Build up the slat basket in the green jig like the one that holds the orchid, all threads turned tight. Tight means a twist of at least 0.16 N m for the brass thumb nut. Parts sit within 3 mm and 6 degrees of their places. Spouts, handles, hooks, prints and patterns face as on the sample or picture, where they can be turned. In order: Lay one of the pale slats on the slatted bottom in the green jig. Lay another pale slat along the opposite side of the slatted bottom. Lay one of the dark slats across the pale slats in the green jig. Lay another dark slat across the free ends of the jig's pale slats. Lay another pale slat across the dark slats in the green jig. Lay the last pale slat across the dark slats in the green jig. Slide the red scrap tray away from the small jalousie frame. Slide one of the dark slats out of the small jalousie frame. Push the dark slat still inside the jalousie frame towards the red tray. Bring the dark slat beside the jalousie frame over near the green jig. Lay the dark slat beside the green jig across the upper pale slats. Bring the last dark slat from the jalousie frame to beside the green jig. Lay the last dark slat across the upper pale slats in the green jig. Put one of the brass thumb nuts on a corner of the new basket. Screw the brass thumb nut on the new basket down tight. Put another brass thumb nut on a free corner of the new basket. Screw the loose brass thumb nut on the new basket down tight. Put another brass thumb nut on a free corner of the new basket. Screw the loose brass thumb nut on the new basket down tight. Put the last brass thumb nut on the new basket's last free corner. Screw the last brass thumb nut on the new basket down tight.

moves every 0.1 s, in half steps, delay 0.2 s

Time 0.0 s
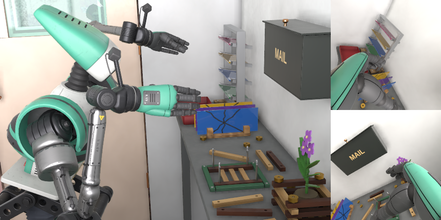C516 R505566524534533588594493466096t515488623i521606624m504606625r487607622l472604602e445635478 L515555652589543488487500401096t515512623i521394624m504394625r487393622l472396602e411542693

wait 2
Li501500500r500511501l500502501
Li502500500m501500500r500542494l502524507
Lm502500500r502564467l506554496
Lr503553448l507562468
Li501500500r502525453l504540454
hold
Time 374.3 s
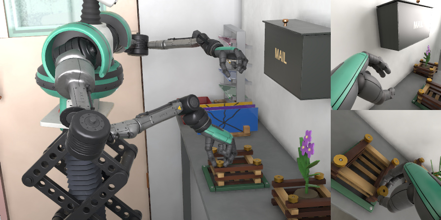C516 R537630561499600500599501486017t516529624i524563626m506561625r490543556l478542551e453585500 L560578648506571430417543536032t515477624i524429625m506430625r490460566l479461559e467564735

R498500502498574500500t501507498i499495498m500497499
R498500502498542502500t500502500i500499500m500499500
R497500504500504502500t499500500i500501500m500501500
R499500504500458502500t500499500i500502500m500502500e487470464
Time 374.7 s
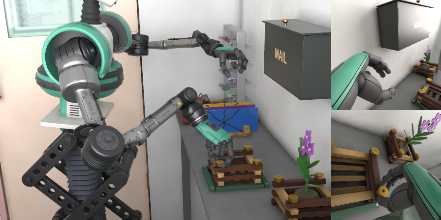C516 R537630561500600500584500445019t516528625i524563626m506561625r490543555l478542551e458596512 L560578648506571430417543536032t515477624i524429625m506430625r490460566l479461559e467564735

R500500502500424500500t500498500i500502500m500503500
R500500502500402500500t500497500i500503500m500503500
R498500502500394500500t500496500i500506500m500507500r500498502l501499502
R498500502500392500500t500498500i499504500m500507500r500498506l501498505
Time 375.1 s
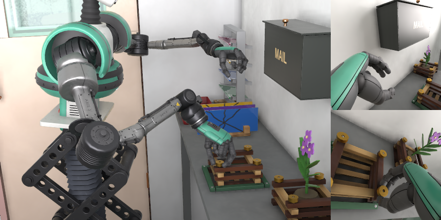C516 R537630561499600499599501489023t516526625i524565626m506564625r490543555l478542551e454587501 L560578648506571430417543536032t515477624i524429625m506430625r490460566l479461559e467564735

R500498500502396500500t499500500m500505500r500500505l500499504e499434464
R502496498502402500500m500501500r500499504l500499506
R504496497502406498500r500500502
R502498498502404500500i500499499r500500502l501499504
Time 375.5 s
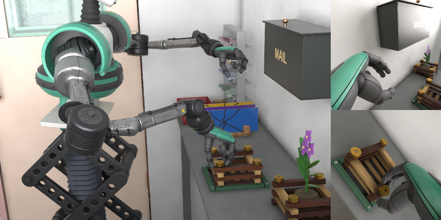C516 R536631561499600498580502560030t515525625i524569626m506570625r490541561l478540555e453574494 L560578648506571430417543536032t515477624i524429625m506430625r490460566l479461559e467564735

R502498500502402500500r500500502l501500502
R502498502502398500500r500500502
R500498502502392500500r500500502
R500498502502390502500r500500502
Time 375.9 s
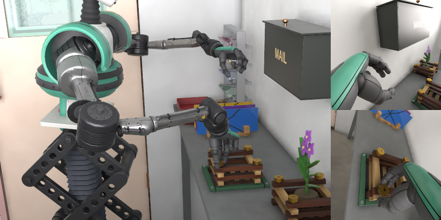C516 R537631561500600499511501599029t515525625i523568625m506569625r490541564l479539559e462576498 L560578648506571430417543536032t515477624i524429625m506430625r490460566l479461559e467564735

R500498502500390502500t500501500m500499500r500499502e587502558
R502498500498396500500t500506500i500496500m500495500
R502498498498408500500
R500500500498438502500t500506500i500496500m500495500
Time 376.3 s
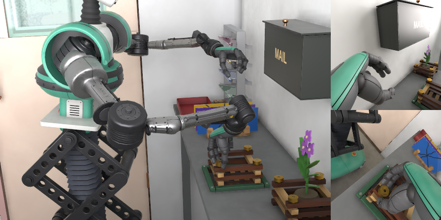C516 R537630561500600500446500584026t515526625i524568625m506568625r490540566l479539559e478578509 L560578648506571430417543536032t515477624i524429625m506430625r490460566l479461559e467564735

R500500500498472502500t500500499i500496500m500495500
Rt500502499i501500500m500499499
Rt500507498i500499500m500498499r500500499
R500500498t500512497i499497499m500497498r500500497l500500497
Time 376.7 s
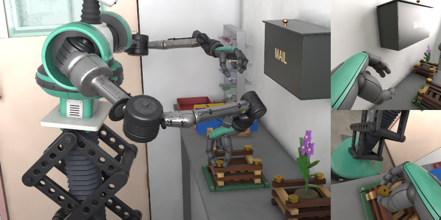C516 R537630561499600499424500565020t516529624i524565625m506564625r490540566l479539559e484577514 L560578648506571430417543536032t515477624i524429625m506430625r490460566l479461559e467564735

R500500498500520500500t500513497i499495499m500495498
R500500498500552500500r500500497l501500497e468500465
R498500500500580498500m500494498r500500497l501501498
R498500500500598498500t501510497l501501498
R498500498500608500500r500500497l500500498
